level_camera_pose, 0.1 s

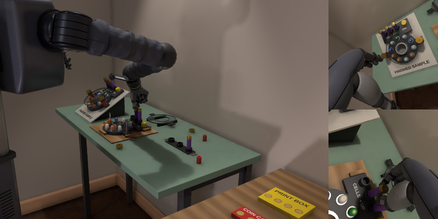R -131 436 1457, 0 100 0, 28 0 96, 5, tips 15 32 124, 16 60 125, 7 45 62, -10 43 56, -22 42 51. L -518 253 1527, 0 100 0, -66 1 -75, 96, tips 15 12 123, 21 -106 124, 4 -106 125, -13 -107 122, -28 -104 102. Base. Camera 526, 0 29 96, 100 -1 0
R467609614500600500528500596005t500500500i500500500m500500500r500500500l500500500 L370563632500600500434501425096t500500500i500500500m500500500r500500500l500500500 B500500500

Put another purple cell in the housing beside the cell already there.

R467611614500600500528500596000t502515496i502486495 L371563632
